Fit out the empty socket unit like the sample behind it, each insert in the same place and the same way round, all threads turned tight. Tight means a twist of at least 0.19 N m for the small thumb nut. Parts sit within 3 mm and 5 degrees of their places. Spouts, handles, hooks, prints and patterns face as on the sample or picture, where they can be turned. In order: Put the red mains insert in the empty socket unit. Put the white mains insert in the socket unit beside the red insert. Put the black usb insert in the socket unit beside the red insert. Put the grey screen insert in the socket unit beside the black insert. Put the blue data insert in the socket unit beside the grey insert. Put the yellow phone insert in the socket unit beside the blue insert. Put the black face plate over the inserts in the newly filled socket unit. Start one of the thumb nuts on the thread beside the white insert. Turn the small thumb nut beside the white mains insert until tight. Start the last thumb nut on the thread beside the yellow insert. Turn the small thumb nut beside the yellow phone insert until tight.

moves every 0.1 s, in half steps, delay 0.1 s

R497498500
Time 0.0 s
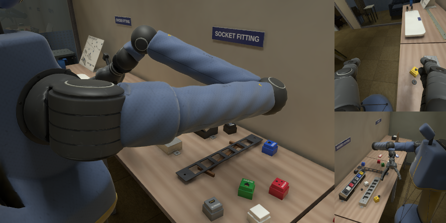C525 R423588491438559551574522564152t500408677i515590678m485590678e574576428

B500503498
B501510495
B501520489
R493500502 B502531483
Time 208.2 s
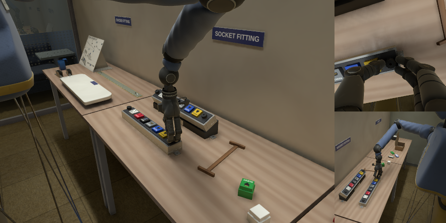C525 R498637474500600500528500404025t500476677i515523678m485523678e525494385

hold
Rt500500499i500495500m500496500
Rt500499499i500499500m500494500
Rm500494500
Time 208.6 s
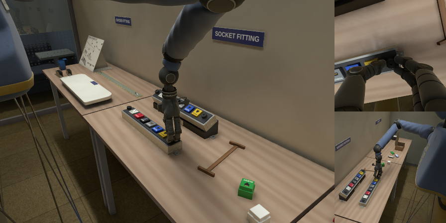C525 R498637474500600500528500404019t500478677i515519678m485519678e525494385

Rm500495500
Rt500503499i500497499m500498499
Rt500514495i500489496m500491496
Rt500524490i500482493m500483492
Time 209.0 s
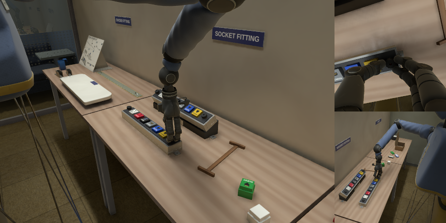C525 R498637474500600500528500404017t500477677i515518678m485516678e525494385

Rt500528487i500479491m500480490
R498496499500516500500t500521490i500484493m500485493
R498494499500542500500t500518492i500485494m500487494
R498494499501568498500t500519492e497510490
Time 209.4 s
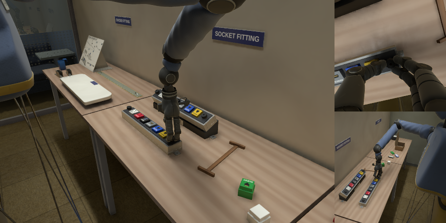C525 R498637474500600500520500402013t500479676i515517677m485514677e525494385

R497496501501588498500t500522490i500483493m500484493
R497496501500600500500t500525488i500481492m500482492
R498496499500602500500t500526487i500480491m500481491
R498496499500602500500t500525488i500481492m500482492e496516488
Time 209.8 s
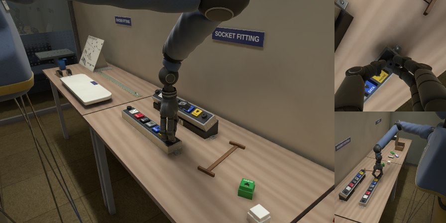C525 R498637474500600500458500409013t500479676i515516677m485514677e524498383

R498496499500602500500t500527487i500480491m500481491
R498496499500602500500
R496494500500602500500i500482492m500478490
R495494502500592500500i500485493e496516488
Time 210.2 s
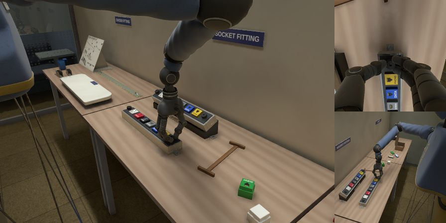C525 R498637474500600500408500461013t500480676i515513677m485517678e524502381

R496496505501576498500
R495494507501570498500i500489495m500474489
R497494507500570500500e498510495
R497494507500572500500e499508493
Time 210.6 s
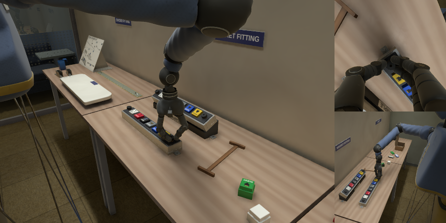C525 R498637473500600500401500515011t500480676i515509675m485519678e523505379

R499494508501574498500i500493496m500471487e498510495
R498494510501574498500t500525488i500495498e498510495
R498494510500574500500i500497498m500469486
R500494511502574501500i500500499
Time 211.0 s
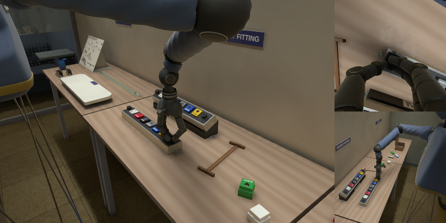C525 R498637473500600500422500562008t500481675i515503674m485520679e522507378

R503494510501574498500i500503501m500468485
R505494509501574498500i500506503m500467485
R504494510501574498500i500508504m500466484e498508495
R507494509501574498500i500511505m500465484e499504497
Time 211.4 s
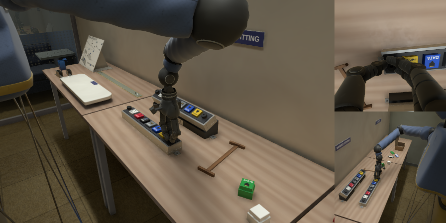C525 R497637473499600500463500593005t500482675i515498671m485522679e521510376

R507494509501574498500i500514506m500465483
R508496508501554498500i500517508m500464483
R506496507t500526487i500517509m500463482
Ri500519510
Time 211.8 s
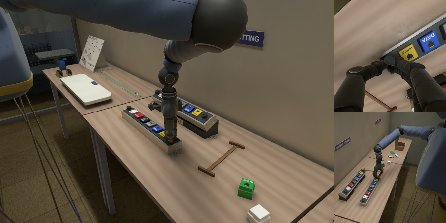C525 R497637473500600500505500600002t500483675i515495668m485521679e521512375

hold
Rt500523489i500517509m500472488
Rt500511496i500508505m500484495
Rt500499500i500501500m500500501
Rt500498500i500502500m500501500
Rt500498499i500504500m500503499
R505496504500502500500t500498499i500507501m500504499
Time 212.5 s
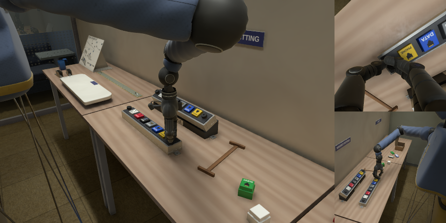C525 R497637473500600500505500600005t500480676i515493668m485522680e521512375

Rt500491500i500521506m500508499
Rt500489501i500529510m500505500
Rt500493501i500536512
Rt500499501i500543513m500500499
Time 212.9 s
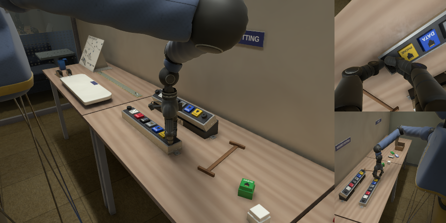C525 R497637473499600500506500600018t500472675i515496666m485528679e521512375

Ri500549512
R507488514i500555511
R507476516i500559510m500498499
R495462513502492496500i500530504m500499500
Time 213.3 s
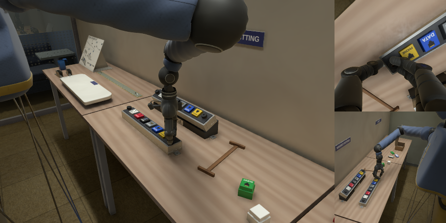C525 R497635473499600500506500600033t500471676i515523675m485529678e521511375

R474436515505482493500i500488500e507460503
R456422523506472492500i500475499e516432519
R441424532507462488500i500478499e516440530
R434428540508454486500i500488499e512460535
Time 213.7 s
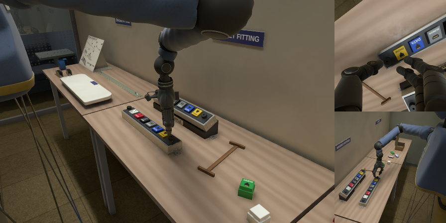C525 R494625477503600503495497600040t500471676i515540679m485528678e523503377

R431428541508450486500
R435428542506452485500
R439432538504456484500
R450444531503464486500e505466550
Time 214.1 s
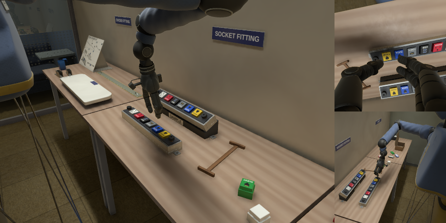C525 R481610485511599512461494592035t500471676i515528678m485528678e525495387

R464464520502476490500e505468535
R480480511500488496500e506470518
R490492504e503474510
R495494502500498500500e500478500
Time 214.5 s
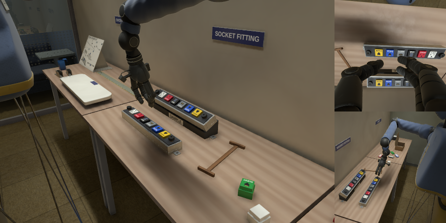C525 R474602489516597516443496582034t500471676i515528678m485528678e526489397

hold
hold
hold
hold
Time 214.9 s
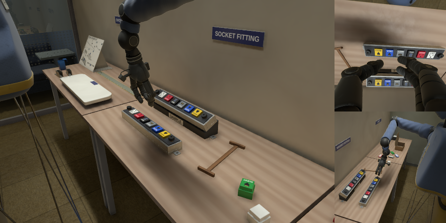C525 R473601490516597516443496582034t500471676i515528678m485528678e526485398

hold
hold
hold
hold
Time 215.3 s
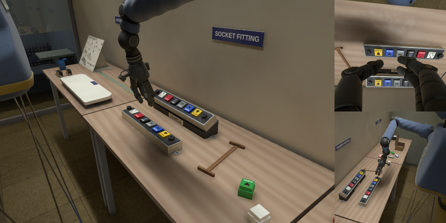C525 R473601490516597516443496582034t500471676i515528678m485528678e526485398

hold
hold
hold
hold
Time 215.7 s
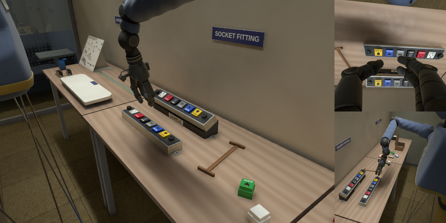C525 R473601490516597516443496582034t500471676i515528678m485528678e526485398

done
